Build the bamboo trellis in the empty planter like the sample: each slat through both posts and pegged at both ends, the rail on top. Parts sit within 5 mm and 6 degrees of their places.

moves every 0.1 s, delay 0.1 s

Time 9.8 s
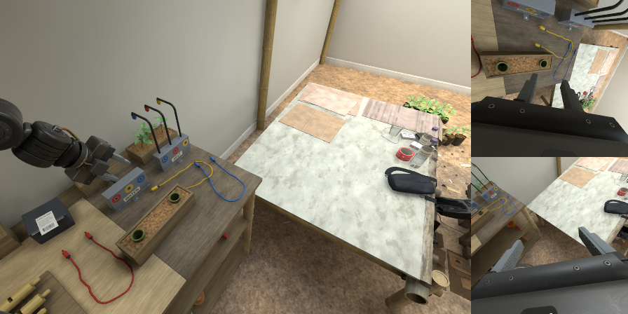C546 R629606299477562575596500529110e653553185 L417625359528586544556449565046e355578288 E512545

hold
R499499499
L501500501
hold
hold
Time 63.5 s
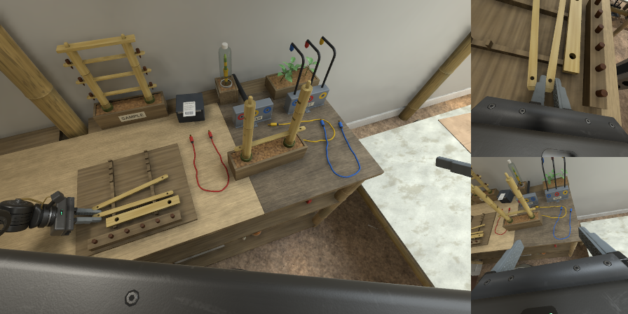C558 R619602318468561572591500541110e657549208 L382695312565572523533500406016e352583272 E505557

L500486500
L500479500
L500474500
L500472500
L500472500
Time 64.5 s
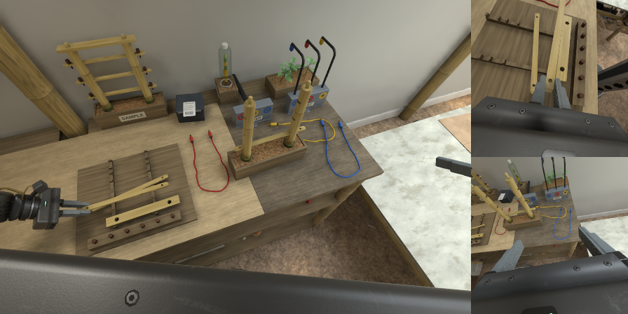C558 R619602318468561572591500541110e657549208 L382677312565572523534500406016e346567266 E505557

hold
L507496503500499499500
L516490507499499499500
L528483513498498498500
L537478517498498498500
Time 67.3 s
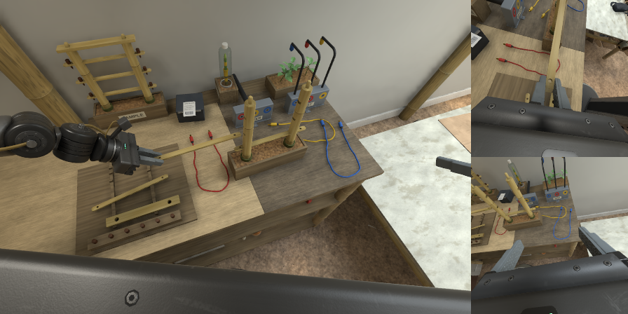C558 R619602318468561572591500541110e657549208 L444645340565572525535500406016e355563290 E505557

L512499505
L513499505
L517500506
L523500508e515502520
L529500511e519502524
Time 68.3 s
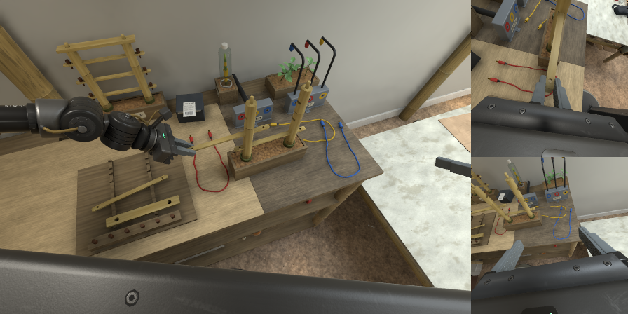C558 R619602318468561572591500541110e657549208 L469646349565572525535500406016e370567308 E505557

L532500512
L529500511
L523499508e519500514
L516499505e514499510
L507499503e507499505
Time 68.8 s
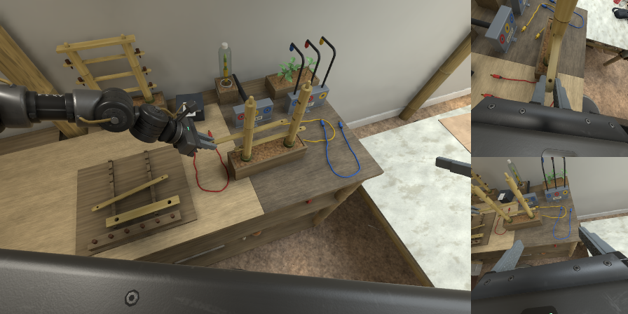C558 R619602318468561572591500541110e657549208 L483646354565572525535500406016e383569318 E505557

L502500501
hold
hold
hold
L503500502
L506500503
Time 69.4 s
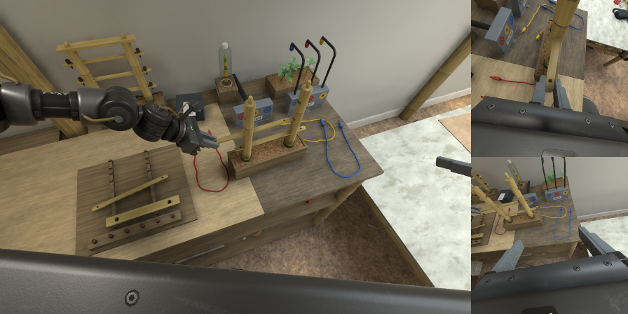C558 R619602318468561572591500541110e657549208 L485645355565572525535500406016e385569319 E505557

L510500504
L511499504
L512499505
L514500506500500500500
L518500507
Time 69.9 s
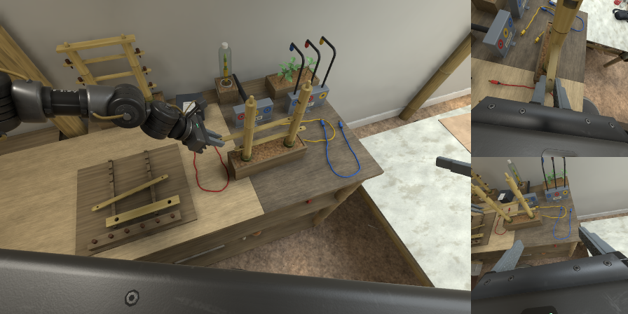C558 R619602318468561572591500541110e657549208 L489645357565572525535500406016e389569322 E505557

L521500508
L523500508
L523500509500500500500
L520501508
L516501506
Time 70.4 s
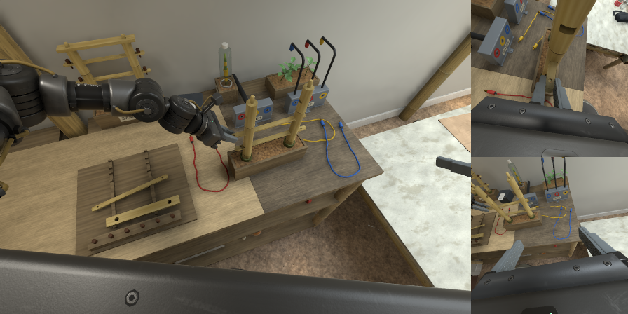C558 R619602318468561572591500541110e657549208 L500645361564573524535500406016e400570327 E505557

L509501503
hold
hold
hold
L500501500500500500515
hold
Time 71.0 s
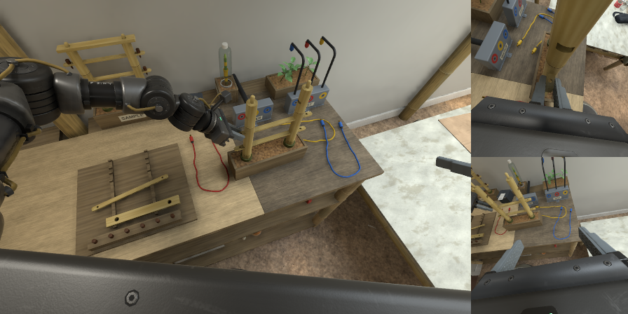C558 R619602318468561572591500541110e657549208 L504645363564572524535500406016e404571328 E505557

hold
hold
hold
hold
L496496499
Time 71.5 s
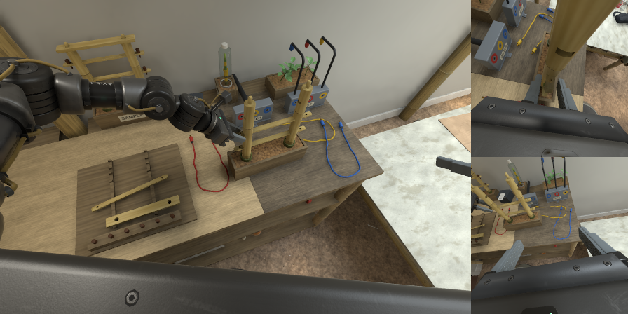C558 R619602318468561572591500541110e657549208 L504646363564573524535500406031e404571328 E505557

L491490497
L483482494
L477476491
L468480488499500499500e468484488
L460495485497499498500e463492482
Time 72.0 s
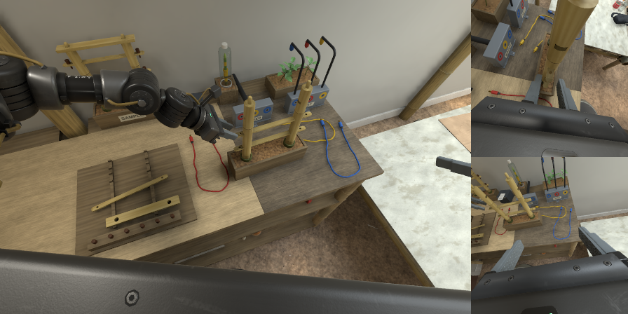C558 R619602318468561572591500541110e657549208 L496638360565572525535500406031e397567326 E505557

L453508482495497497500
L451513481495497496500
L448514481495497496500
L449514481496497496500
L450514481497497497500
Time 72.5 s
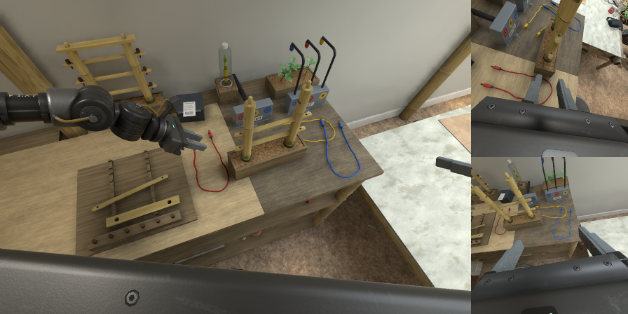C558 R619602318468561572591500541110e658549208 L472642351568570522540491409031e375567312 E505557

L449515481497497497500
L450514481498497497500
L448515481498497498500e472497463
L449514482499497498500e476495465
L449514482500497498500e479495466
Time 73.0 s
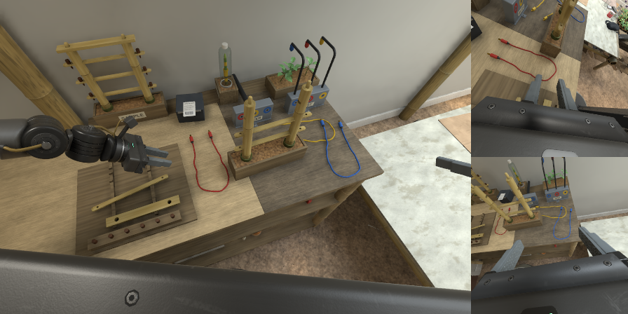C558 R619602318468561572591500541110e657549208 L446649341570568523544485411031e358567293 E505557

L449515481500497499500
L449515482500497500500
L450514482501498500500
L448515482501498501500
L448515482502498501500
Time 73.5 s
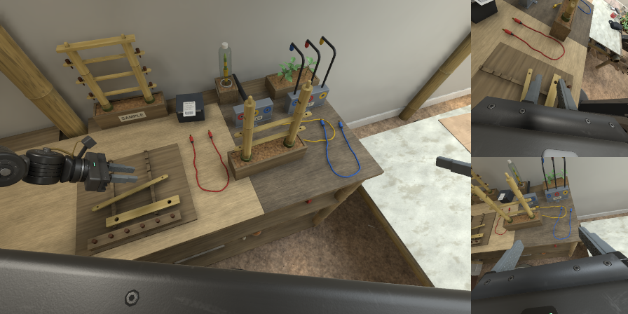C558 R619602318468561572591500541110e657549208 L419657331569567527548486413031e348565275 E505557

L448515482502498502500
L449515482502499503500
L449515482503499503500
L449515482503500503500
L448515482503500504500
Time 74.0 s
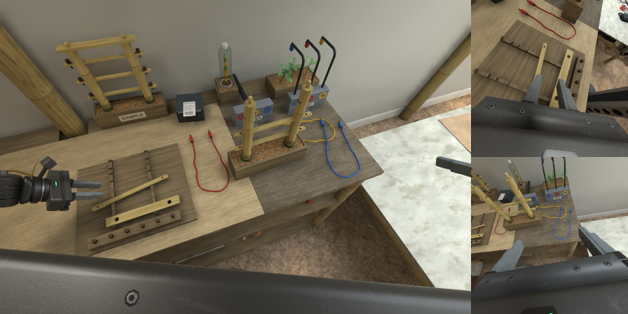C558 R619602318468561572591500541110e657549208 L392664321566568532551491414031e344562263 E505557

L448515482503501505500
L449515482503501505500
L459518486503501504500
L476525492502500503500
L491528498
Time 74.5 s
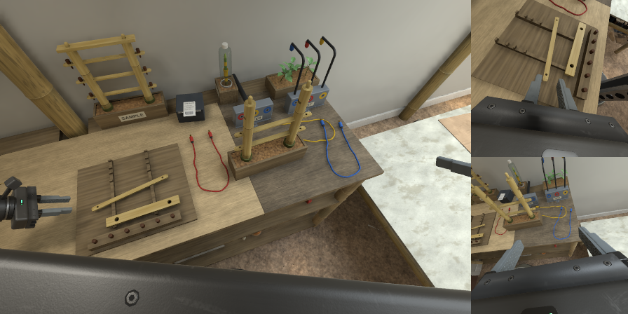C558 R619602318468561572591500541110e658549208 L369673313561571534549499413031e344564260 E505557

L499523501500500501500
L502514502
hold
hold
hold
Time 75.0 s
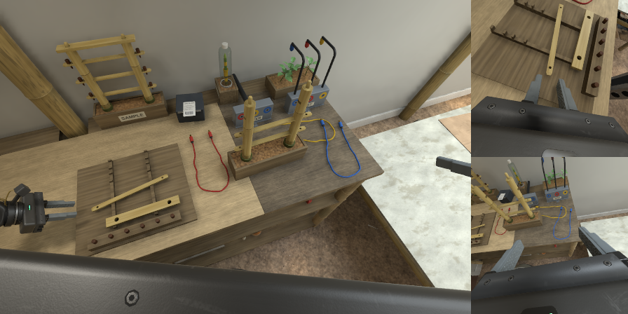C558 R619602318468561572591500541110e657549208 L368681313560572534549500413031e346571264 E505557

hold
hold
hold
hold
hold
L506507503e504505509
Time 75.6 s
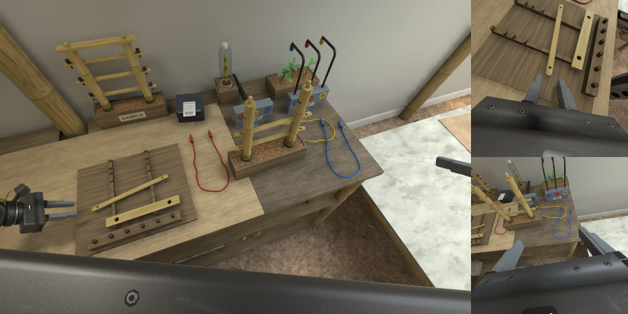C558 R619602318468561572591500541110e657549208 L368681313560572534549500413031e346571264 E505557

L512515507e507513513
L516519510
L516520509
L516519508
L514517508
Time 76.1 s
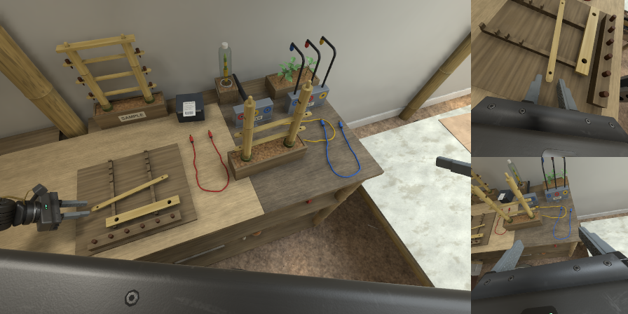C558 R619602318468561572591500541110e657549208 L374689317560572534549500413031e349577269 E505557

L512514506
L509511505
L506507503
hold
hold
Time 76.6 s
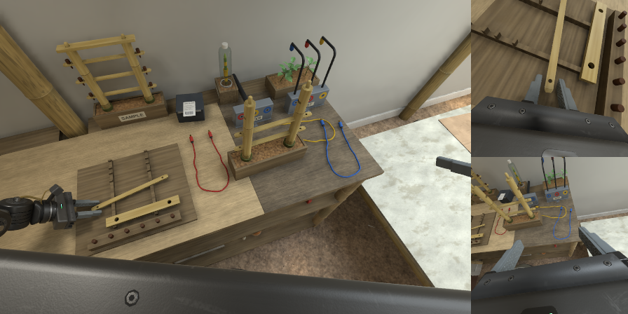C558 R619602318468561572591500541110e657549208 L379695320560572534549500413031e353584272 E505557

L499499500500500500469
hold
hold
L500500500
hold
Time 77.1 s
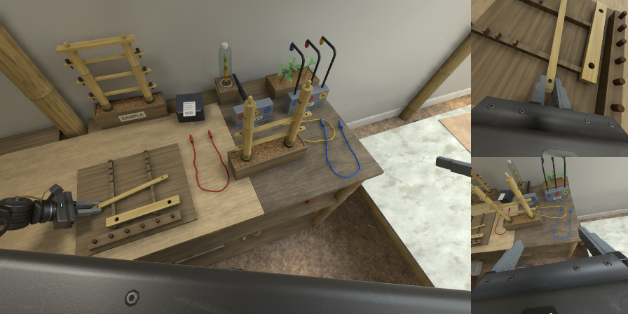C558 R619602318468561572591500541110e657549208 L379695320560572534549500413016e353584273 E505557

hold
L500499499
L500493500
L500486500
L500479500
L500474500
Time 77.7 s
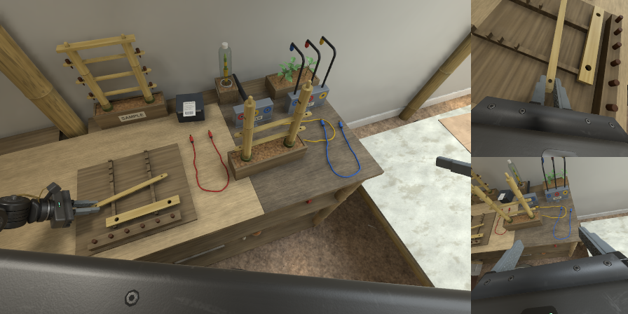C558 R619602318468561572591500541110e658549208 L379691320560572534549500413016e351581272 E505557

L501472500
L501473500
L500478500
L500485500
L500492499
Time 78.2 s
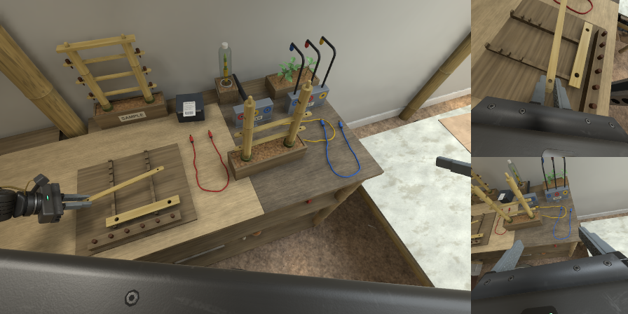C558 R619602318468561572591500541110e657549208 L379678320560572534549500413016e346569267 E505557

hold
L500500500
hold
hold
L506494502500500499500
L515486504499499498500
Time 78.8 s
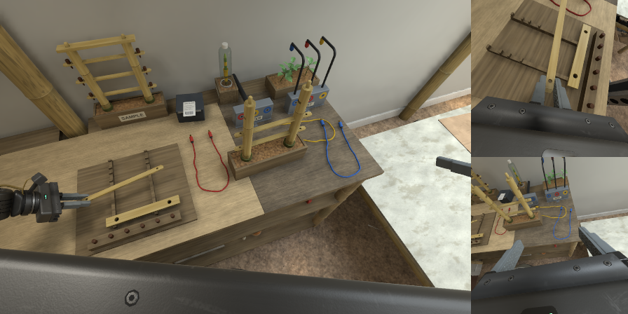C558 R619602318468561572591500541110e657549208 L379677320560572534549500413016e346568266 E505557

L525477508498499496500
L534469510497499495500
L540464511497499495500
L542462512497500495500
L542462512498502496500
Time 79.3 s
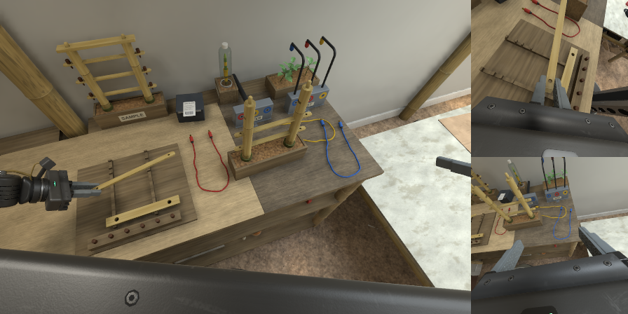C558 R619602318468561572591500541110e657549208 L395663324564569533551493414016e344562264 E505557

L542462512498503497500
L542463512499504499500
L542463512500505500500
L541463512501506502500
L541463512502506503500e505492520
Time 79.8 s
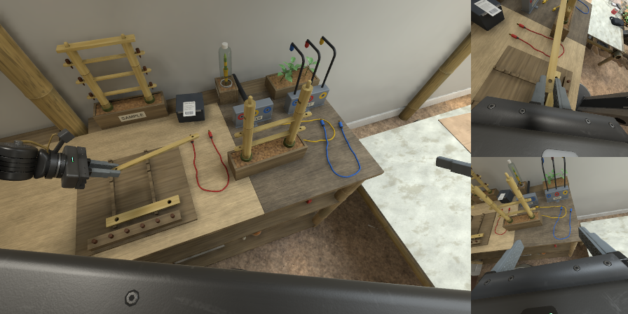C558 R619602318468561572591500541110e657549208 L416644330568568527545490411016e344559265 E505557

L541463512504506504500
L540465512505506505500
L536474511504505504500
L533484511503503503500
L525493509
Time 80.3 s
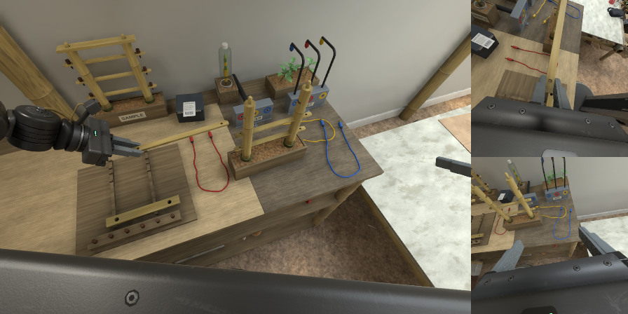C558 R619602318468561572591500541110e657549208 L436628337565572525537499407016e348555277 E505557

L518497507
L508499503
hold
L500500499
hold
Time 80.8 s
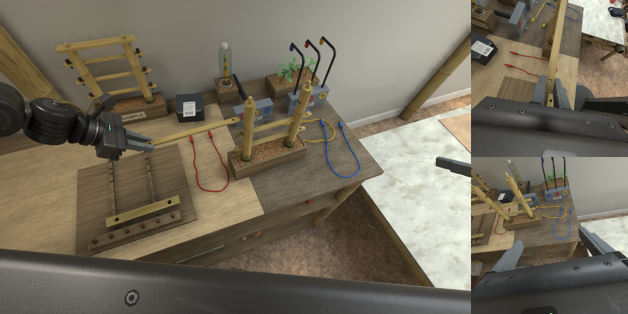C558 R619602318468561572591500541110e657549208 L443626339564572526536500407016e351556284 E505557

hold
hold
hold
hold
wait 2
L503500502
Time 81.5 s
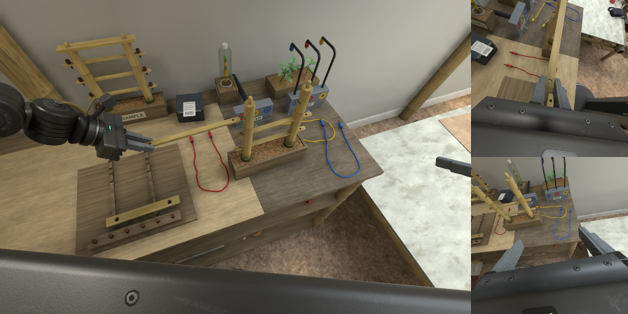C558 R619602318468561572591500541110e657549208 L443626339565572526536500407016e351556285 E505557

L506500503
L509500504
L510500504
L512500504
L513500505
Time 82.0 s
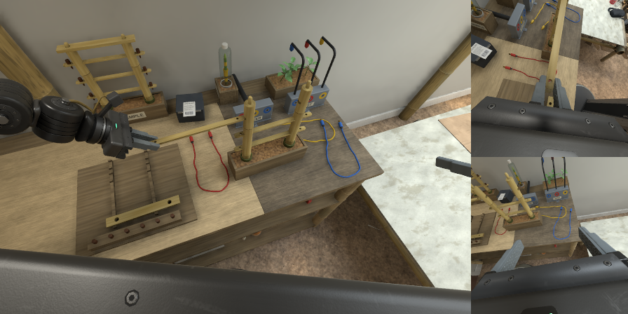C558 R619602318468561572591500541110e657549208 L446627340564572526536500407016e353556288 E505557

L518500506e511498518
L523500509e515498523
L529499511
L533499512
L535500513
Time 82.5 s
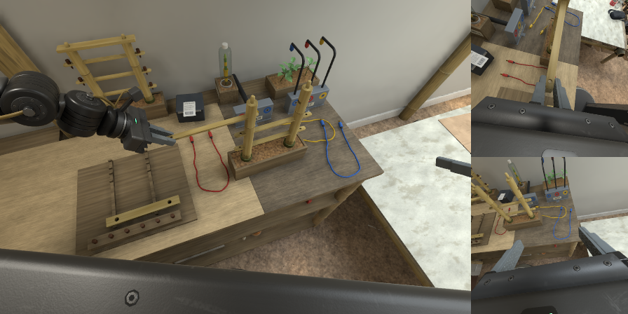C558 R619602318468561572591500541110e657549208 L458627345564572525536500407016e360556298 E505557

L534500513
L534500512
L533499513
L532499512
L529500511
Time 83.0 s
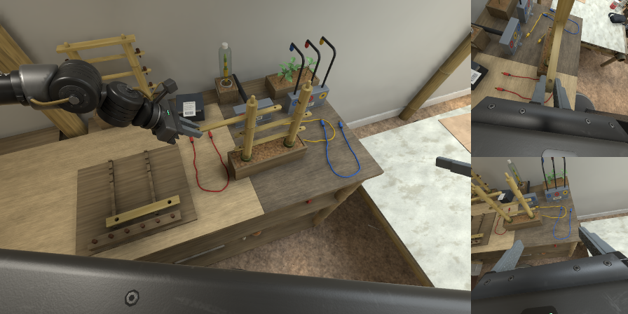C558 R619602318468561572591500541110e657549208 L476626352565572525536500407016e373558312 E505557

L523500508
L516499505
L508499503
L502500501500500499500
hold
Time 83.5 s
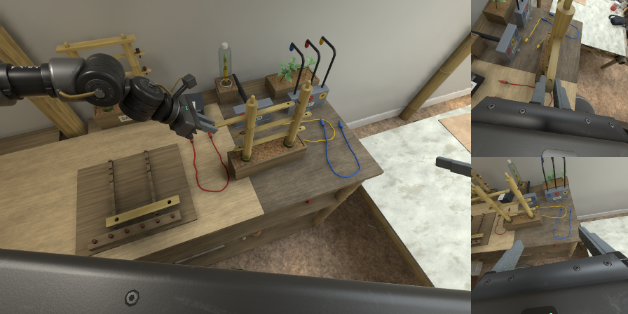C558 R619602318468561572591500541110e657549208 L485626355564572526537500407016e382559319 E505557

hold
L500499500
hold
hold
L503500501e504495503
L506500503500501501500e508495506
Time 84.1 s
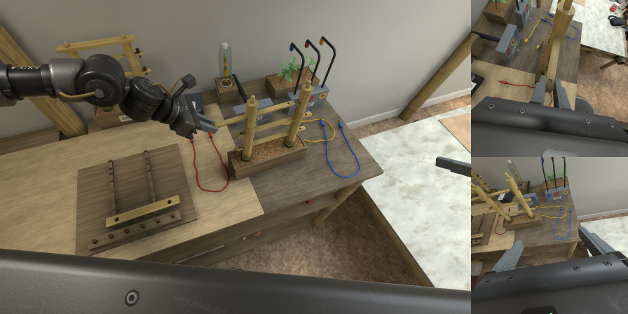C558 R619602318468561572591500541110e657549208 L485627355565572525537500407016e382559319 E505557

L509500504
L511500505
L512500505
L513500505
L517500506
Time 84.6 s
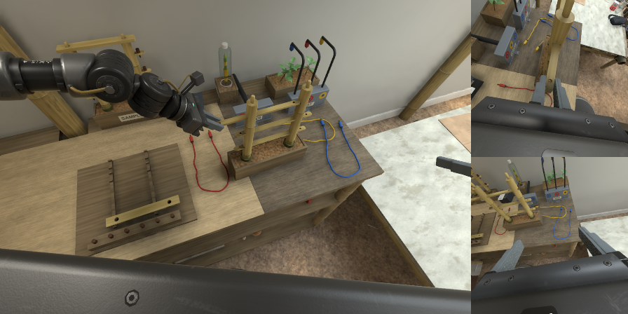C558 R619602318468561572591500541110e657549208 L489626357564572525536500407016e387558322 E505557

L521500508
L524500509
L524500509
L520500507
L515500506
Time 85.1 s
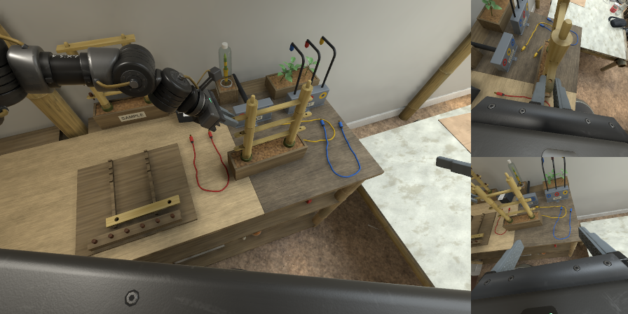C558 R619602318468561572591500541110e657549208 L500626361564572525536500407016e397559328 E505557

L508500503
hold
hold
hold
hold
L500500500500500500515
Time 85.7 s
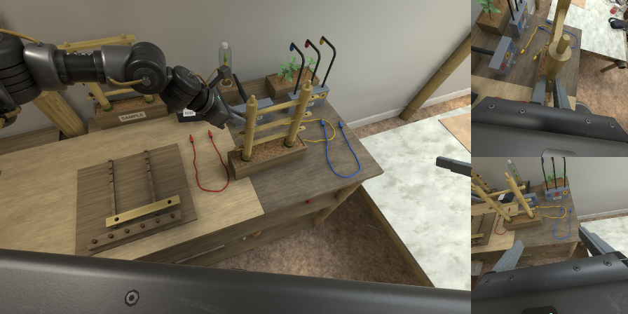C558 R619602318468561572591500541110e657549208 L504626363564572525536500407016e401559329 E505557

hold
hold
hold
hold
hold
R495502500500499500460 L497496499
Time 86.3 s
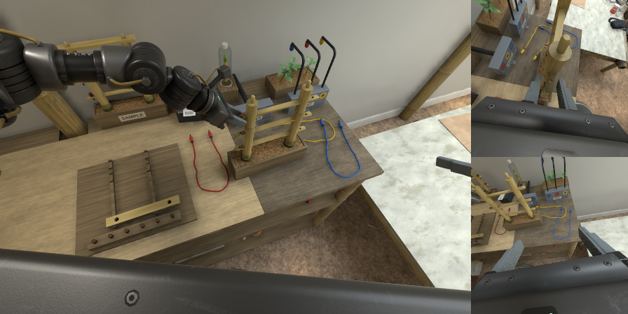C558 R619602318468561572591500541110e657549208 L504626363564572525536500407031e401559329 E505557

R487505500500497500460 L491490496
R474511501500494500460 L483482494
R461516501500492500460 L476476492
R451520501500490500460 L466476495500498499500e468481485
R447522502500488500460 L455484500499494498500
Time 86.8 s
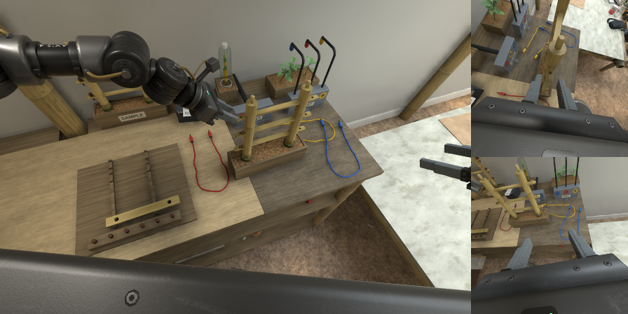C558 R607607319462561569587500549065e658549214 L496618360564572525536500407031e394555327 E505557

R445523502500488501470 L447491504499492497500
R445524502500488501500 L443495506499491497500
R445523501501488500500 L442495504500491497500
R446523501501488500500 L442494501500491497500
R447523501500488501500e492519554 L443494498500491498500e462497458
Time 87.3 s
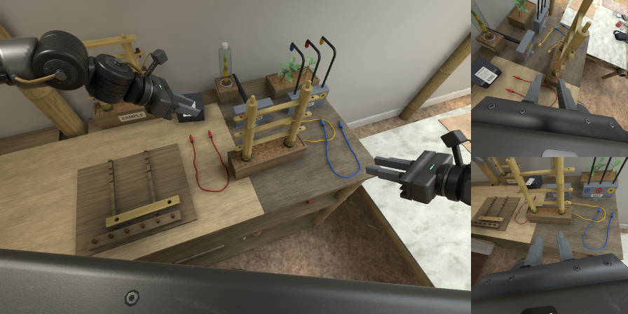C558 R579619319447561559575500567027e660555236 L468614361564569534550498413031e372552312 E505557

R447523501500488501500e488520555 L444494495501490498500e463496458
R447523501500488500500e484522555 L444494492501490498500
R446524500500488500500e480524554 L443493489501490498500
R446523501501488500500 L444492486501491498500
R446523501501488500500 L445492483502491498500
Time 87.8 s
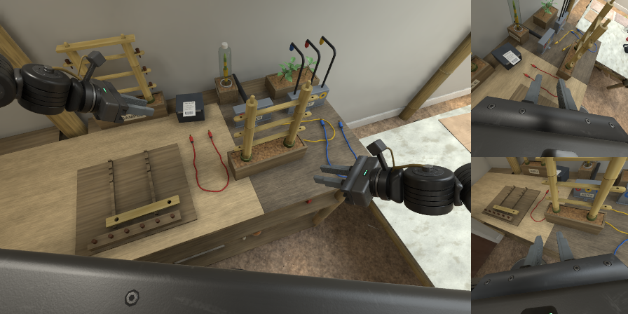C558 R551632320435561547559500581027e653566264 L439610358559566546564497423031e353551288 E505557

R446523500500488501500 L446492480502490499500
R447523500500488501500 L447491477502490499500
R448523501500488500500e462523542 L450491475502490500500
R447523501500488500500e458522540 L452491473502490500500
R446523501500488500500e456521537 L456490473502491500500
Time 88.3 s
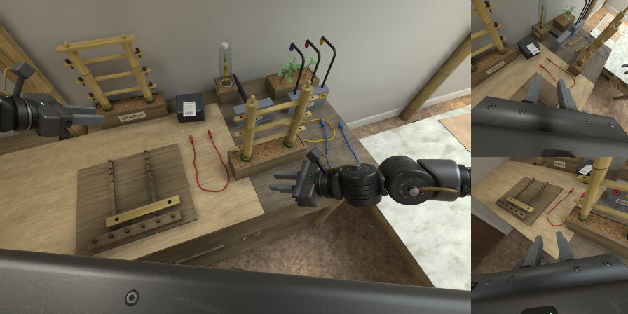C558 R523644320426560532540500592027e636580287 L412606346551563558576498435031e342551258 E505557

R447523500500488500500e455520532 L463491475502492500500
R448524500500488500500e453519529 L472494480502493500500
R449524500500488501500e451518525 L481496486501495500500
R449523501500489501500 L489497492
R448523502501489500500
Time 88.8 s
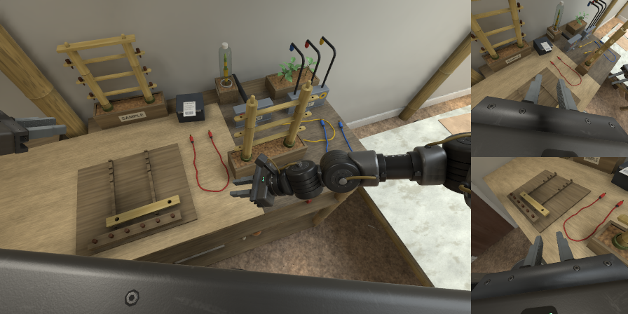C558 R495656321421559515519501598027e612591304 L396602336543561566584500445031e341551234 E505557

R448523501501488500500
R450522501500488500500 L500501500
R454521500500490500500
R461517500500491500500
R469514500500493500500
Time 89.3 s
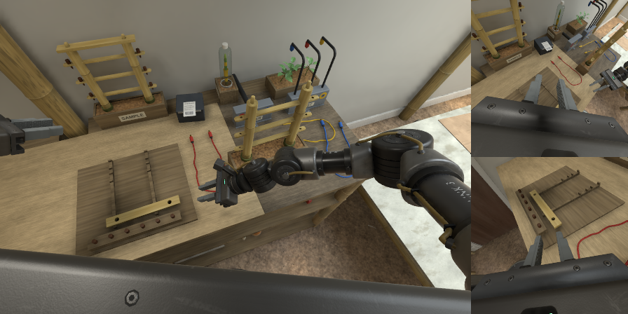C558 R470668321419559499499500600027e584598311 L396603335543561566584500445031e342551232 E505557

R478510501500495500500
R487507500501497500500
hold
R499500500500500500500
hold
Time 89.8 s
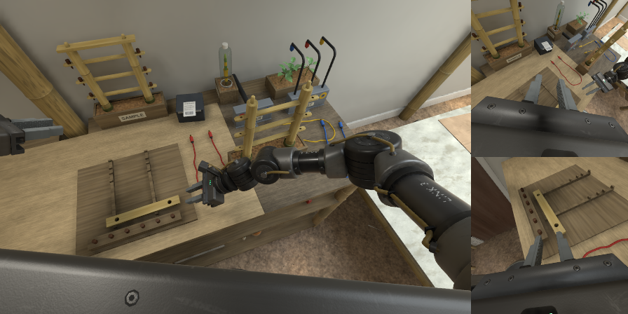C558 R461672321419559494492500600027e571600312 L396603335543561566584500445031e341551232 E505557

hold
B500500502
B500500511
B500500527
L499499499 B500500545
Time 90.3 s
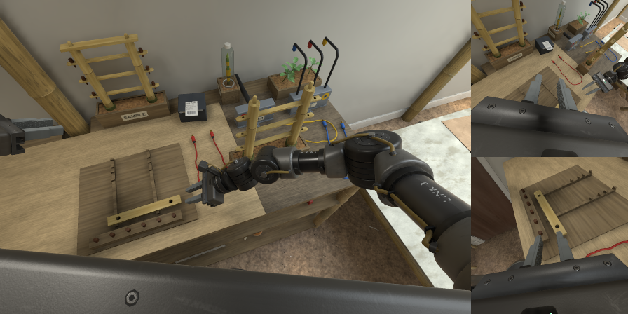C558 R461672321419559494492500600027e571600311 L395602335543562566584500445031e341551233 E505557

R498500498 L497499497 B500500556
L497500497500499500500 B500500560
B500500557
B500500546
B500500530
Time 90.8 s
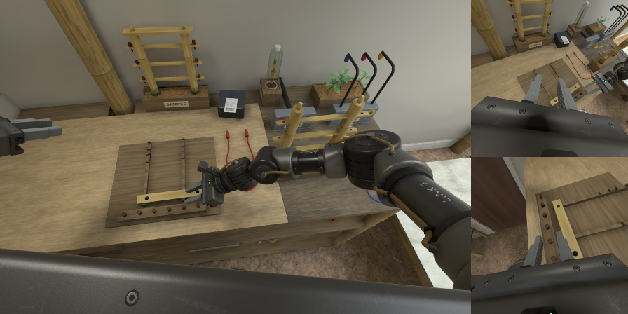C558 R461672321419559494492500600027e573600311 L395603335543562566584500446031e342551235 E505557

L503499502
R503500501 L503500503
L502500502
hold
hold
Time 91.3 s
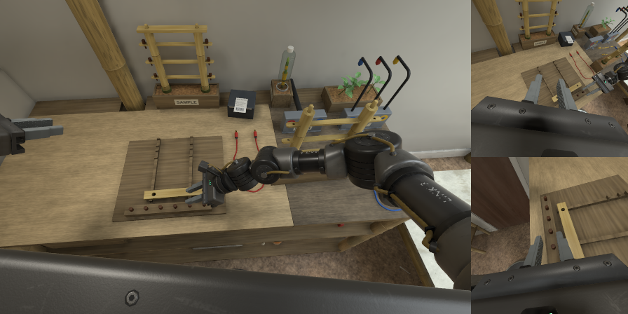C558 R461672321419559494492500600027e571600312 L395602335543562566584500446031e341551232 E505557

R499500499
R498504499
R497509498
R495515498
R494517499
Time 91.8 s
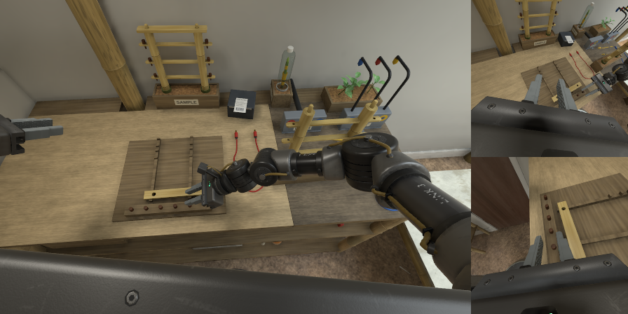C558 R460674320419559494492500600027e570601311 L395602335543562566584500446031e341551232 E505557

R494515499
R496511499
R498506500
hold
hold
